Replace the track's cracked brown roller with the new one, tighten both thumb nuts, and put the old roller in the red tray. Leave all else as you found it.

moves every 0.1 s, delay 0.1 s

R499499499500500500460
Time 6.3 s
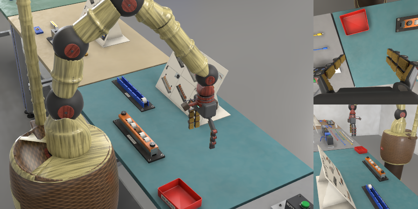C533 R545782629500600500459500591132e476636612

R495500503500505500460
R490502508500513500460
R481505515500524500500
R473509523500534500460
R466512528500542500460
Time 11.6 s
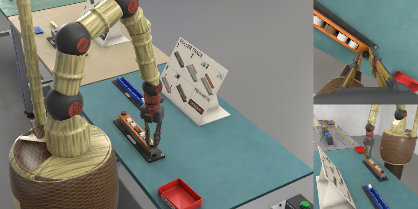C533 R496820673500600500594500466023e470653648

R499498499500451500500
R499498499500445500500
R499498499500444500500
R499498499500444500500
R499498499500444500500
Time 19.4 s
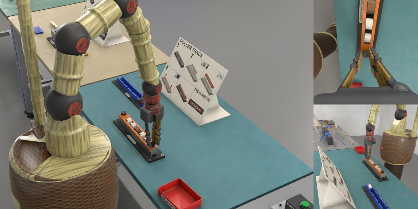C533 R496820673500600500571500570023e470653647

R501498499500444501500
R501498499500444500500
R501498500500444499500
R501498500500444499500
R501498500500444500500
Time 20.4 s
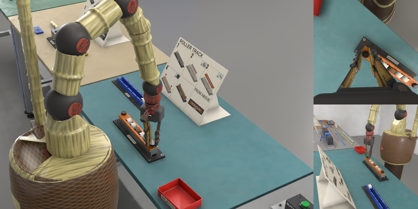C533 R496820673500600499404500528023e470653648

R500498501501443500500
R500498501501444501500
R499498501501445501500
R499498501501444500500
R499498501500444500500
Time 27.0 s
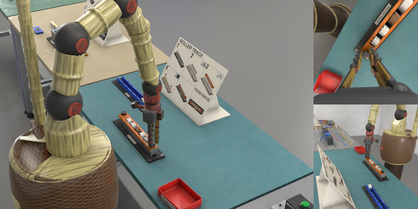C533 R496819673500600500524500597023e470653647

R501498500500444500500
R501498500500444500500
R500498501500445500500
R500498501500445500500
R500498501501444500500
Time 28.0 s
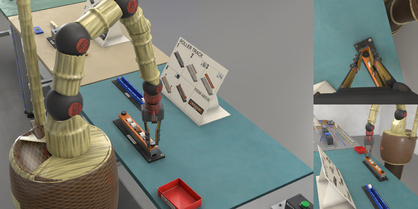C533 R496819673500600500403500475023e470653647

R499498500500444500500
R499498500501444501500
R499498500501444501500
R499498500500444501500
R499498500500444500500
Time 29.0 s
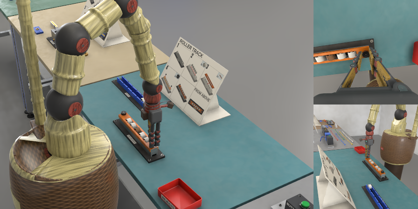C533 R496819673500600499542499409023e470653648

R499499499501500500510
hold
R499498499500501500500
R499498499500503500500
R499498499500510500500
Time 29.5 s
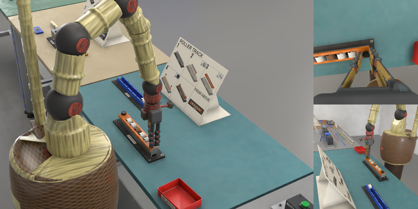C533 R496819673500600500541499409024e470653647

R499499499500520500500
R500499498500535500500
R500499498501548500500
R500498499501554500500
R499498499500556500500
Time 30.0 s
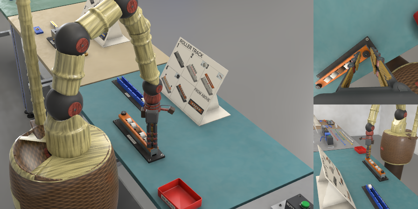C533 R496819673500600500483500402033e470653647

R499498499500556500500
R499499499500556500500
R500498499500556500500
R500498499500556500500
R500498498500555500500
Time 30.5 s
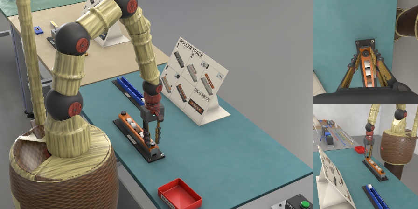C533 R496819673500600500406500465033e470653647

R499499498500555500500
R499499499500556500500
R499498499500556500500
R500498499500556500500
R500498498500556500500
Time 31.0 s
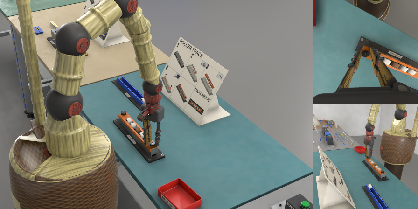C533 R496819673500600500422500563033e470653647

R499499498500556500500
R499499499500556500500
R499498499500556500500
R500498499500556500500
R499498498500555500500
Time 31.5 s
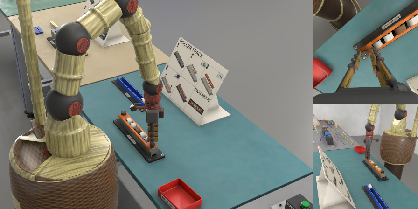C533 R496819673500600500515500599033e470653647

R499499499500555500500
R499499499500556499500
R500499499500556499500
R499498498500556500500
R500498498500556500500
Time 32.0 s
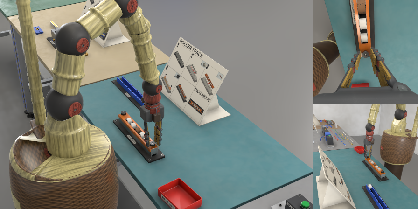C533 R496819673500600500593500538033e470653648

R500498499500556500500
R499498499500552500500
R499498499500533500500
hold
R500499499
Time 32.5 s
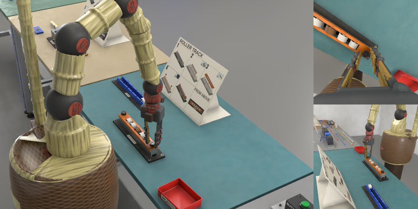C533 R496819673499600500591500459033e470653647

hold
R500499499500500499482
hold
R499498499500499500500
hold
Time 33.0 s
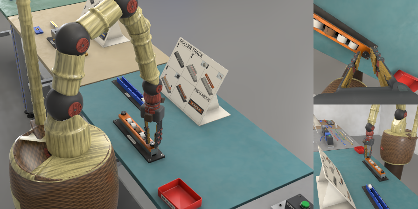C533 R496819673500600500591500459033e470653648

R499498498501497500500
R500498498501490500500
R500498498500481500500
R499498499500465500500
R499498499500451500500
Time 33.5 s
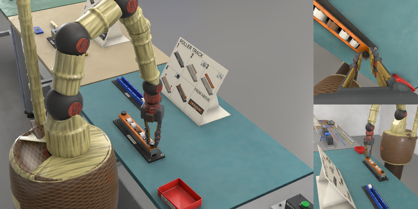C533 R496819673500600500598500479023e470653647

R500498499500445500500
R500498499500445500500
R500498499500445500500
R500498499500444500500
R501498499500444500500
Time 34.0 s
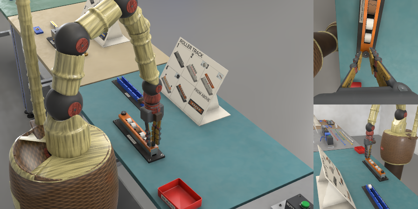C533 R496819673500600500570500572023e470653647

R501498499500444500500
R501498499500444500500
R501498500500444500500
R501498500500445500500
R501498500500445500500
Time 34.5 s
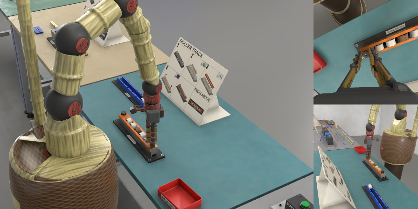C533 R496819673500600500473500596023e470653647

R501498500500444500500
R501498501500444500500
R501498501500444500500
R500498501501444500500
R500498501501444500500
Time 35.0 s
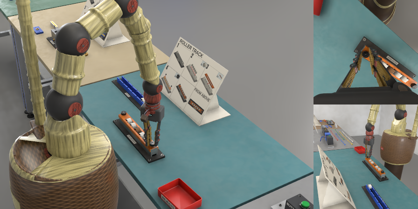C533 R496819673500600499404500527023e470653648

R500498501501444500500
R500498501501444500500
R499498501501445501500
R499498501501445501500
R499498501501444500500
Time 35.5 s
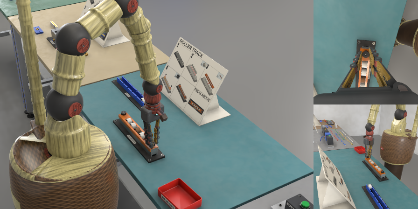C533 R496819673500600499428500431023e470653648

R499498500500444500500
R499498500500444500500
R499498500501444501500
R499498500501448501500
R499498500500468500500
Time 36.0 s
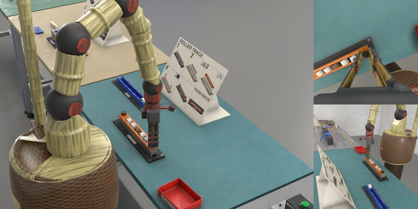C533 R496819673500600500522500403023e470653648

R498498499500488500500
hold
hold
R499498499501501500510
R499498499501501500509
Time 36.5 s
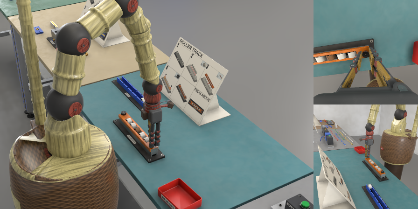C533 R496819673500600499541499409023e470653648

hold
R499498499500503501500
R499499499500511501500
R500499499500520500500
R499499498500533500500
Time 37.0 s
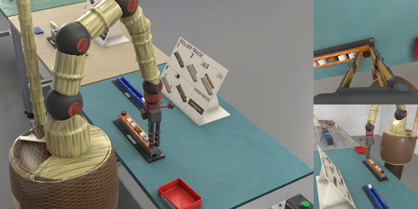C533 R496819673500600500531500405032e470653648

R499498498500545500500
R499498498500550500500
R500498499500551499500
R500499499500551499500
R499499499500551500500
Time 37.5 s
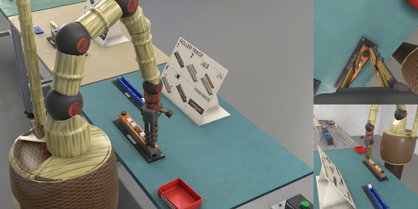C533 R496819673500600500449500414032e470652647

R499499499500551500500
R499498499500552500500
R499498499500552500500
R500498498500551500500
R500499498500551500500
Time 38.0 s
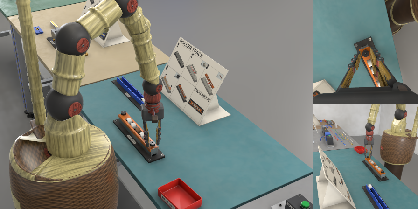C533 R496819673500600500400500492032e470653647

R500499499500551500500
R499498499500551499500
R499498499500551499500
R499498498500552500500
R500498498500552500500
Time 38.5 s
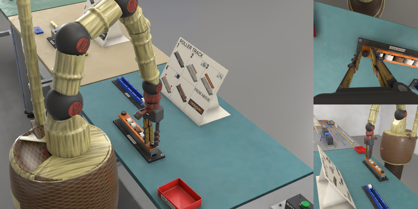C533 R496819673500600500436500577032e470653648

R500499499500551500500
R499499499501551500500
R499498499501551500500
R499498498500551500500
R500498499500551500500
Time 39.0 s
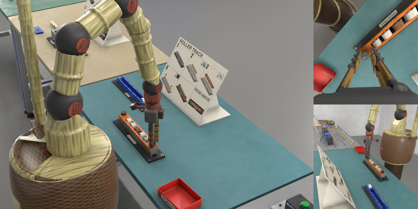C533 R496819673500600500525500597032e470653647

R500499499500548500500
R500498499500531500500
hold
hold
hold
